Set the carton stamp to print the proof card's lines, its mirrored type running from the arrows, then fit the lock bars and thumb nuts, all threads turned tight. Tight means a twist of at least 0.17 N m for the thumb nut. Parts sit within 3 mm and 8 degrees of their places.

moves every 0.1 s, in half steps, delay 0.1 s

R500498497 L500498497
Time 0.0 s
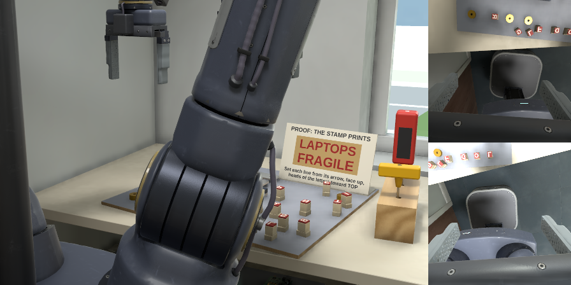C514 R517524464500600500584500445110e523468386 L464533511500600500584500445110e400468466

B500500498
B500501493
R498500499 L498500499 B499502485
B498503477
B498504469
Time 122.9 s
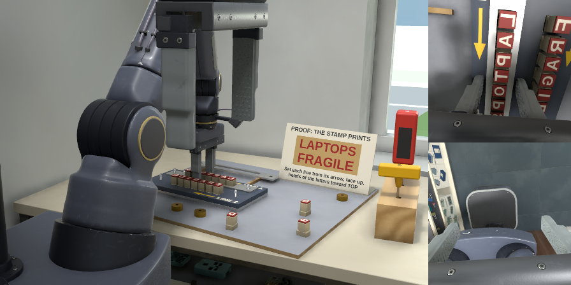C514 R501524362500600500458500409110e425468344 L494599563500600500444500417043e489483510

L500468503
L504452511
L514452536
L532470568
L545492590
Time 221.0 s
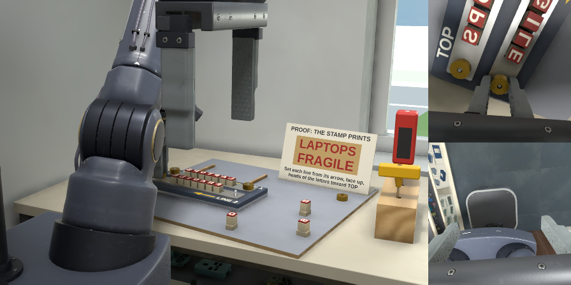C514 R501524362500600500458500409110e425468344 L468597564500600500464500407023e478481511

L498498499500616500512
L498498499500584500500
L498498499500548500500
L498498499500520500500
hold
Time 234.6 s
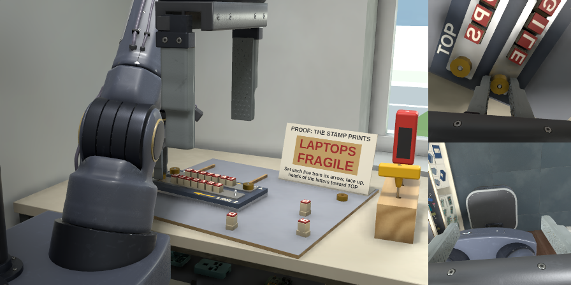C514 R501524362500600500458500409110e425468344 L468597564500600500470500405024e478481512

L498498499500616500511e479498500
L498498499500584500500
L498498499500548500500
L498498499500520500500
hold
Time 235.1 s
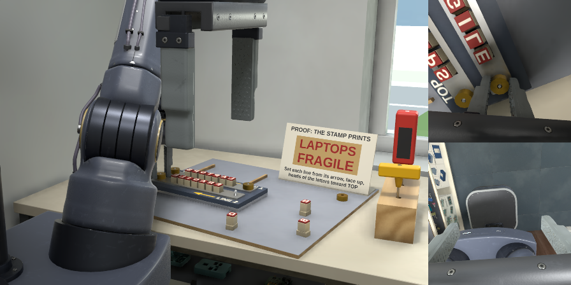C514 R501524362500600500458500409110e425468344 L468597564500600500409500458024e474480512

hold
L498500499500500500500
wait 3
L498498499500452500500
L498498499500404500500
L500498497500384500500
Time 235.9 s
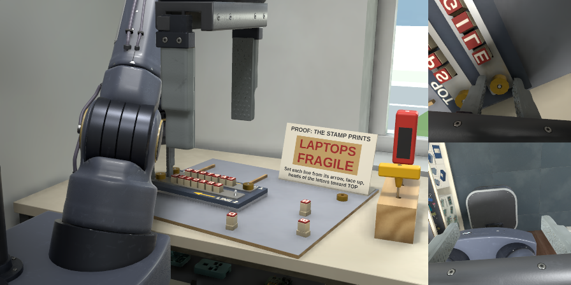C514 R501524362500600500458500409110e425468344 L468597564500600500413500450035e474481512

L498498499500384500500
L498498499500380500500
L498498499500380500500
L498498499500380500500
L498500499500378500500
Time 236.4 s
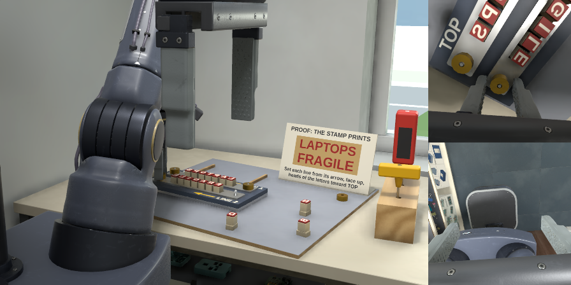C514 R501524362500600500458500409110e425468344 L468597564500600500500500400035e479481512

L498500499502382501500
L498498499502382501500
L500498497500380500500
L498498499500378500500
L498500499500382500500e512504502
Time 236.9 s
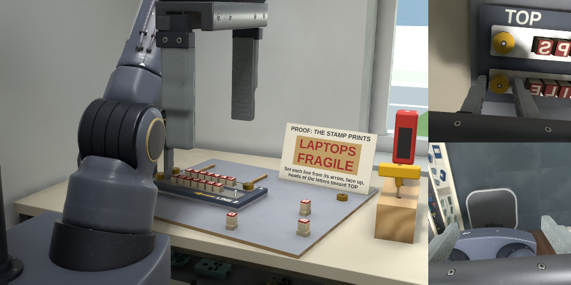C514 R501524362500600500458500409110e425468344 L468597564500600500588500453035e484482511

L498500499500380500500
L498498499500380500500
L500498500500380500500
L498498499502380501500
L498500499502380501500
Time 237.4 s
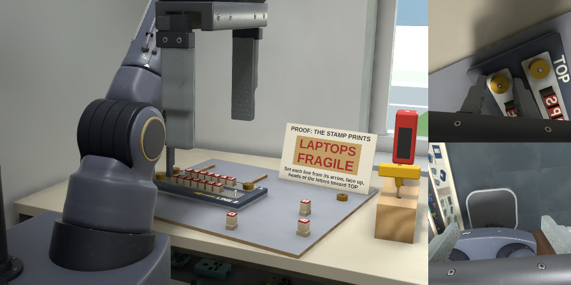C514 R501524362500600500458500409110e425468344 L468597564500600499584501555035e488484512

L500498497500380500500
L498498499501380498500
L498498499503380500500
L498500499502382501500
L498498499500382500500
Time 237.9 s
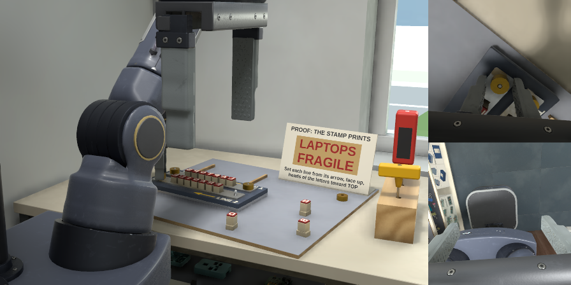C514 R501524362500600500458500409110e425468344 L468597564500600500491500600035e494486511

L498498499500388500478
L498498499500416500500
L498500499500452500500
L498500499500480500500
hold
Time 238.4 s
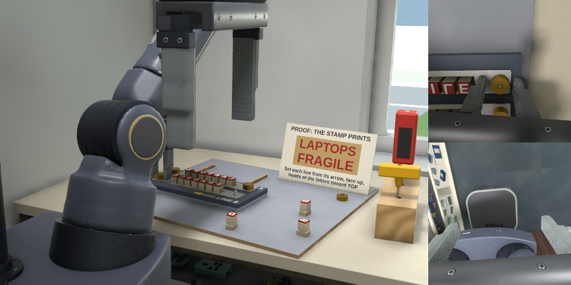C514 R501524362500600500458500409110e425468344 L469597564500600499422500562035e500490512

hold
hold
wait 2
L498498499500548500500
L498498499500596500500
L498498499498620499500
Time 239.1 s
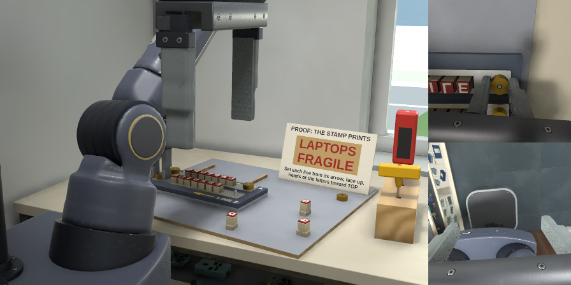C514 R501524362500600500458500409110e425468344 L468597564499600499427500568024e499489512

L500498497498622499500
L500498497498620499500
L500498497498620499500
L500498497498620499500
L500498497498618499500
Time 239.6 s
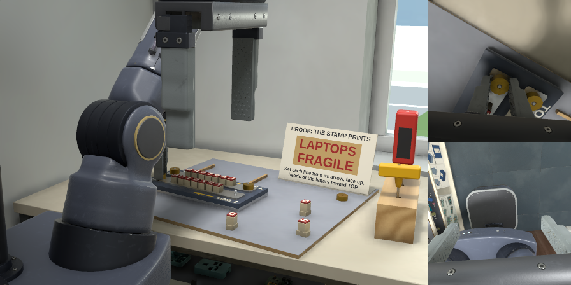C514 R501524362500600500458500409110e425468344 L468597564499600500527500596024e492485511

L500498497497618500500
L500498497497620500500
L500498497497622500500
L500498497497620500500
L500498497497622500500
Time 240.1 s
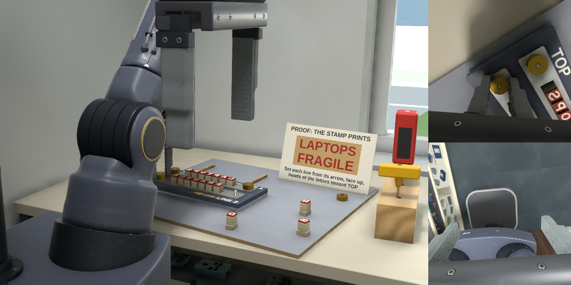C514 R501524362500600500458500409110e425468344 L468597564499600500597500523024e486483511

L500498497497622500500
L500498497498620499500
L500498497498614499500
L500498497500590500500
L500498497498562499500
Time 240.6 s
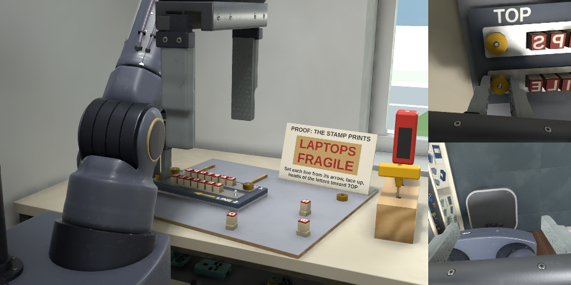C514 R501524362500600500458500409110e425468344 L468597564499600500567500426024e482482512

L500498497498546499500
L498498499500540500500
L498498499500530500500
L497498497500522500500
L498498499500516500500
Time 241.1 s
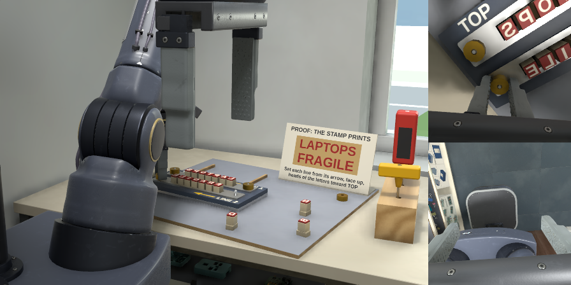C514 R501524362500600500458500409110e425468344 L468597564499600500530500405023e480482512

L500498497500514500500
L500498497500514500500
L498498499500496500500
hold
hold
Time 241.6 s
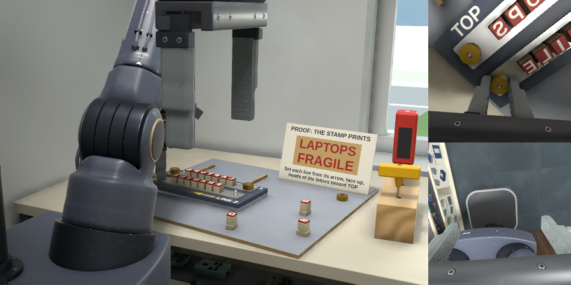C514 R501524362500600500458500409110e425468344 L468597564499600500522500402023e480481512

hold
hold
L498498499500498500512
hold
hold
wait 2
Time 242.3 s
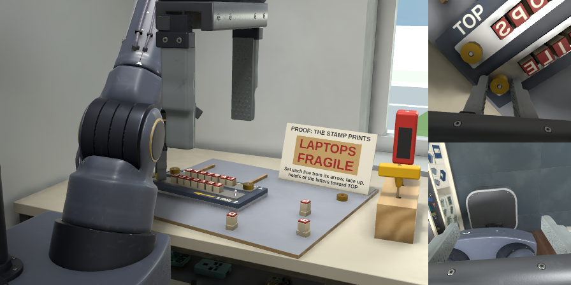C514 R501524362500600500458500409110e425468344 L468597564499600500524500403035e480482512

hold
L498492499
L500480497
L517468496500498500500
L547460490500496500500
L582466483500496500500
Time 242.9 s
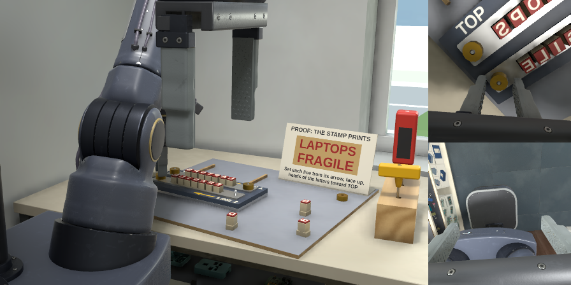C514 R501524362500600500458500409110e425468344 L470594564499600500525500403035e480480509

L609478476501494498500
L626488475501492498500
L631492474500492500500
L631494474498492499500
L631498471498492499500
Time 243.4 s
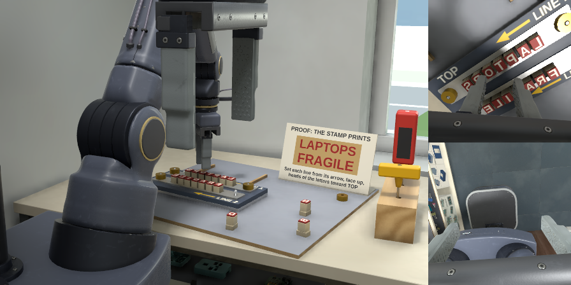C514 R501524362500600500458500409110e425468344 L497589558499600500530500405035e484477502

L627500473500492500500
L628502475501492498500
L631504474501492498500
L631506474500492497500
L628506475498492499500
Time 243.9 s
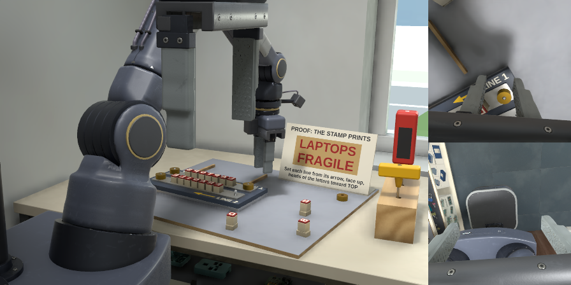C514 R501524362500600500458500409110e425468344 L532589552499600500537500407035e494481504

L627504473500492500500
L621504474501492498500
L607504478501492498500e553544505
L581502484e540538505
L556500489500496497500
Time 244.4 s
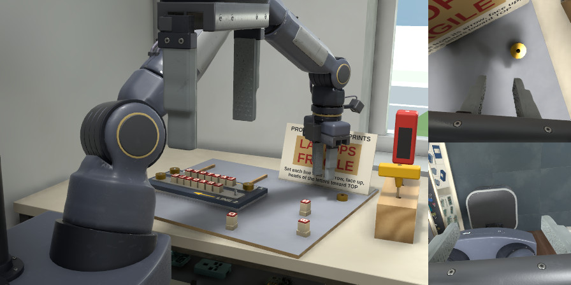C514 R501524362500600500458500409110e425468344 L564591545499600500544500410035e510492505

L529498493
hold
hold
L497498500
hold
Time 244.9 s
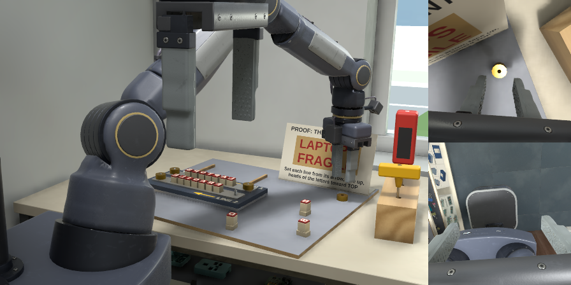C514 R501524362500600500458500409110e425468344 L572591544500600500545500411035e514496505

hold
hold
L497496500
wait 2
L496498499
hold
L497500500
L498510499
L498522499
L498536499
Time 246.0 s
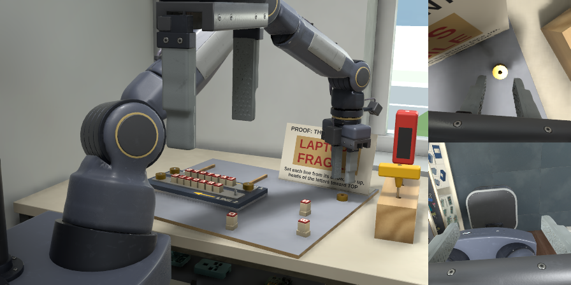C514 R501524362500600500458500409110e425468344 L572593544501600500545500411035e514496505

L498544499
L498540499
L498530499502500501478
L497516500
L497506500500500500500
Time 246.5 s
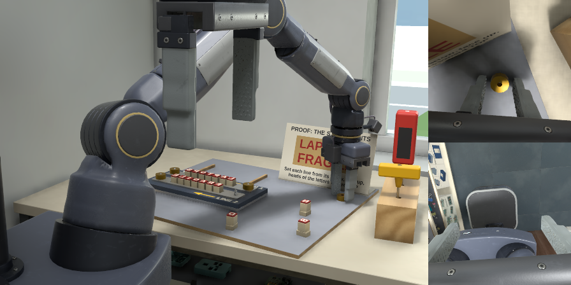C514 R501524362500600500458500409110e425468344 L572602544500600500545500411035e518501507

L497500500
hold
hold
hold
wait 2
L498486499
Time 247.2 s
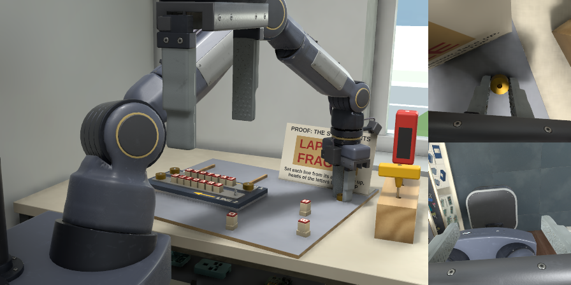C514 R501524362500600500458500409110e425468344 L572603544500600500545500411024e518501507

L497472497
L493446499500498500500
L481430497500488500500
L447442492500452500500
L406470484500416500500
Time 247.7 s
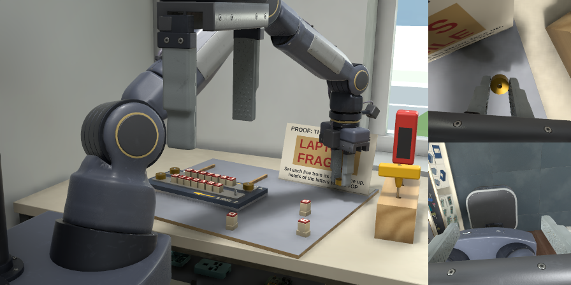C514 R501524362500600500458500409110e425468344 L570592544500600500551500414024e515496505

L382488482500396500500
L378494481500392500500
L376498480500388500500
L376498480500388500500
L378498481497390500500
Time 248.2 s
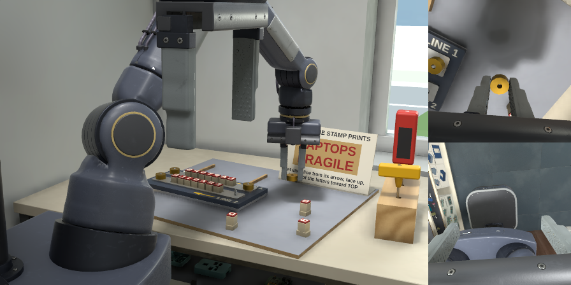C514 R501524362500600500458500409110e425468344 L540590539500600501600500492024e500480497

L380498481497394500500
L392500483499402502500
L411504485502420501500
L445512491502450501500
L474518497500478500500
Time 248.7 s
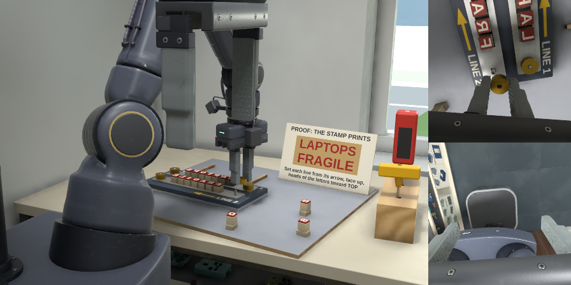C514 R501524362500600500458500409110e425468344 L513591535500600500572500569024e487473492

L493514499
hold
hold
hold
L498500499500492500500
L498502499500476500500
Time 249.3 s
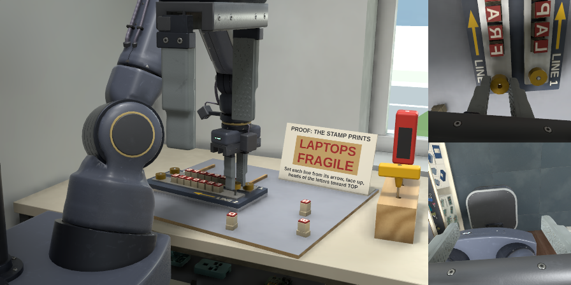C514 R501524362500600500458500409110e425468344 L512593535500600500569500572024e488473493

L498506499500464500500
L497506500500460500500
L498506499500460500500
L500506500500460500500
L497506500500460500500
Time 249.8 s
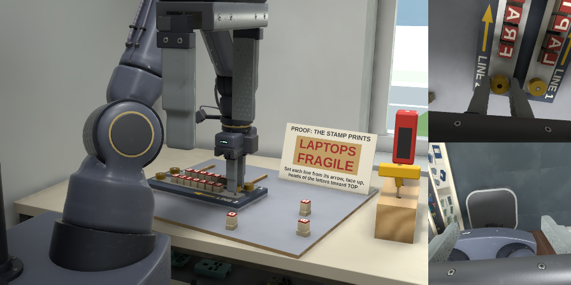C514 R501524362500600500458500409110e425468344 L512595535500600500545500589024e490474493

L497502500500458500500
L498502499500460500500
L498502499501458498500
L497502500500460500500
L497500500500460500500
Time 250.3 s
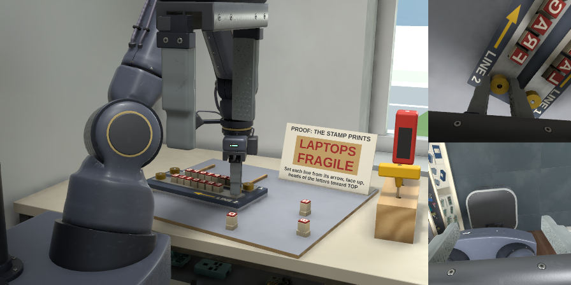C514 R501524362500600500458500409110e425468344 L512596535500600500509500600024e492475493

L498498499500502500500
hold
hold
hold
hold
L498498499500546500500
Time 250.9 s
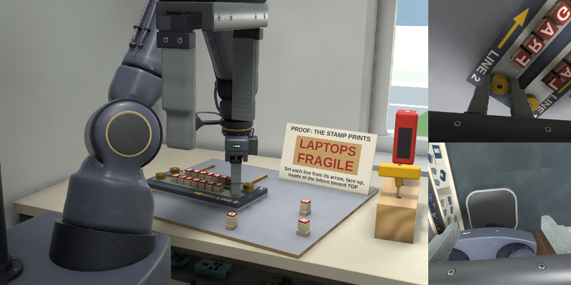C514 R501524362500600500458500409110e425468344 L512596535500600500503500600023e493475493

L498498499500592500500
L498498499500612500500
L498498499501612498500
L498498499501616498500
L497498497500616500500
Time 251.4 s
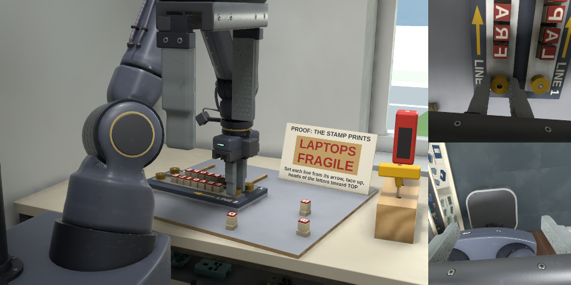C514 R501524362500600500458500409110e425468344 L512597535500600500568500573023e491474494

L496498499500616500500
L496498499498614499500
L496498499500616500500
L496498499500616500500
L496498499500614500500
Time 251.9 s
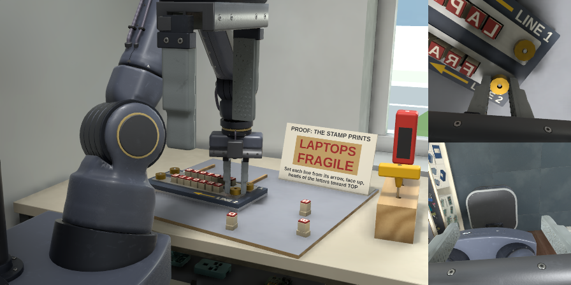C514 R501524362500600500458500409110e425468344 L512597535500600500598500479023e488474495

L496498499500612500500
L497498500500616500500
L497498500500614500500
L497498500500614500500
L497498500498616499500
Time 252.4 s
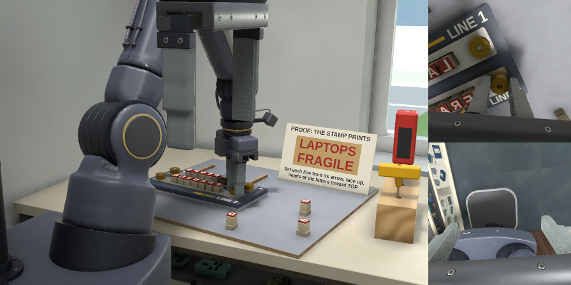C514 R501524362500600500458500409110e425468344 L512597535500600500534500406023e487474497

L497498500498616499500
L497498500501616498500
L497498500501616498500
L497498500500614500500
L497498500500616500500
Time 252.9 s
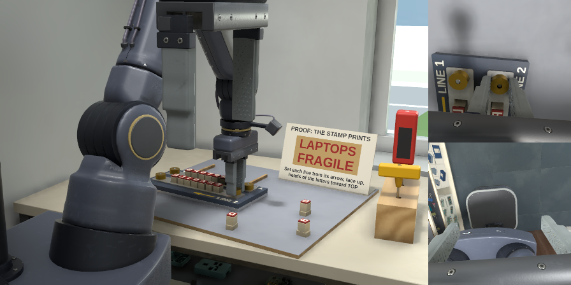C514 R501524362500600500458500409110e425468344 L512597535500600500436500423023e485474498

L497498500501614498500
L497498500501616498500
L497498500501610498512
L497498500500578500500
L497498500500548500500
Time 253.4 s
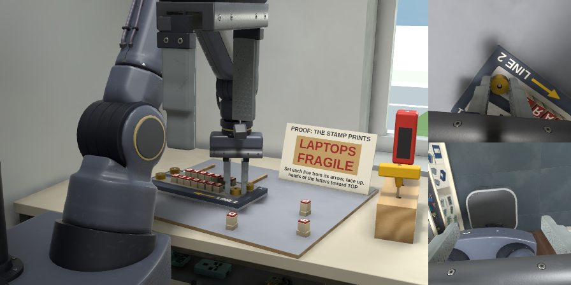C514 R501524362500600500458500409110e425468344 L512597535500600500401500513023e484474499

L497498500501520498500
L498498499501506498500
hold
hold
hold
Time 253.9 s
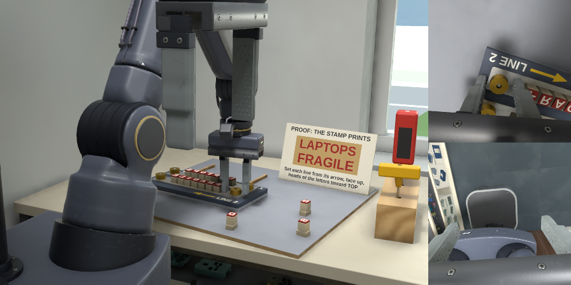C514 R501524362500600500458500409110e425468344 L512597535500600500406500535035e483474499

hold
L498498499500452500500
L498498499500404500500
L498498499498382499500
L497500500500380500500
L498500499500380500500
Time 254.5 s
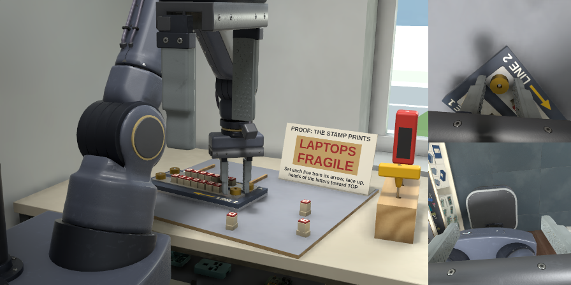C514 R501524362500600500458500409110e425468344 L512597535501600500405501470035e484474498

L498498499500380500500
L498498499500380500500
L498498499499380502500
L498498499497378500500e502500501
L497498500500380500500
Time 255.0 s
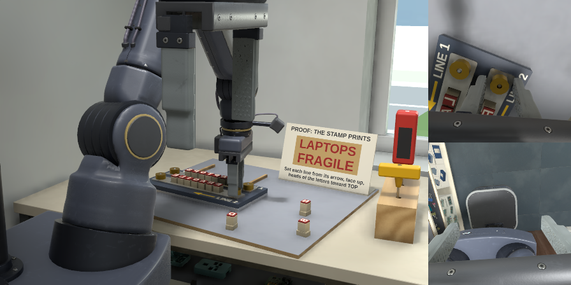C514 R501524362500600500458500409110e425468344 L512597535500600500481500402035e486474497

L497498500500376500500
L498498499500380500500
L498498499500378500500
L498500499500380500500
L498500499500380500500
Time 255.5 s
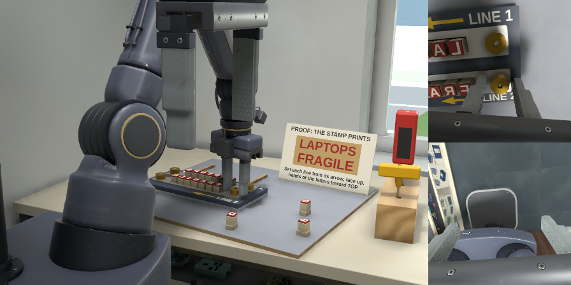C514 R501524362500600500458500409110e425468344 L512596535500600500578500438035e487474496

L498498499500378500500
L498498499500378500500
L497498500498380499500
L497498500498378499500
L497498500500380500500
